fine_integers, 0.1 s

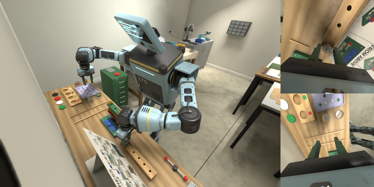R 414 -342 221, -1 -1 -100, -99 11 1, 46. L 483 170 65, 0 1 -100, 99 15 1, 40. Base. Camera 804 539 761, -62 -54 -58, -68 73 5
41413,-34221,22141,20918,-23254,-24,4594,48313,16971,6520,-20429,-23777,-211,4039,0,0,0

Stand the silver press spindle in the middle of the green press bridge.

41407,-34221,22101,20917,-23253,-27,4594,48310,16982,6528,-20427,-23782,-207,2239,-7,-3,0
